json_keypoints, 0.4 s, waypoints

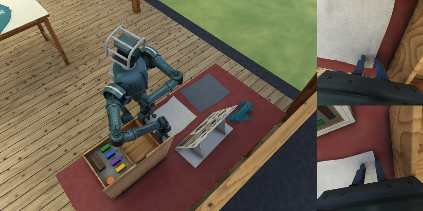R 422 -222 23, 1 0 -100, -35 -94 0, 28. L 241 -159 22, 1 0 -100, -34 -94 0, 29. Base. Camera 803 -847 1485, -31 48 -82, 86 50 -3
{"right": {"points": [421.2, -222.1, 142.9, 430.5, -199.6, 23.0, 413.6, -244.3, 22.9]}, "left": {"points": [240.5, -158.6, 142.4, 232.9, -181.5, 22.4, 249.5, -135.9, 22.4]}, "base": [0.0, 0.0, 0.000]}

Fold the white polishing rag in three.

{"right": {"points": [422.7, -217.9, 133.5, 431.9, -195.4, 13.6, 415.1, -240.0, 13.4]}, "left": {"points": [242.9, -153.8, 133.5, 235.3, -176.8, 13.5, 251.8, -131.2, 13.5]}, "base": [0.1, 0.0, 0.000]}
